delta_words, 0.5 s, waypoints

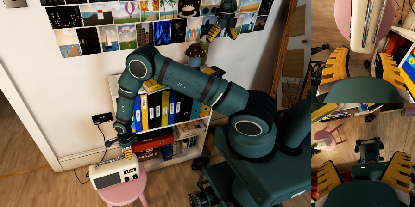R 300 297 835, 0 100 0, 95 0 30, 87. L -148 775 575, 0 100 0, -31 0 95, 51. Camera 1459, 0 63 78, 100 0 0

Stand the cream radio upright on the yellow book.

R right 0 L left 53 down 52 near 19 ccw 1 close 1
